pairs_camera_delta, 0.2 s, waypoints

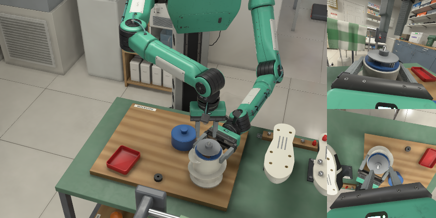R 141 80 1378, 1 77 64, -100 1 1, 44. L 157 150 1441, -63 50 -59, -78 -40 49, 99. Base. Camera 1184, -1 -77 -64

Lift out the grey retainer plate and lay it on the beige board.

R: position x=+13 y=+32 z=+27 rotation rx=+0.0 ry=+0.1 rz=-0.1 | L: position x=-1 y=+1 z=+1 rotation rx=+0.5 ry=+0.6 rz=-0.4 grip=-19 | base forward=+0 left=+0 turn_left=+0.1
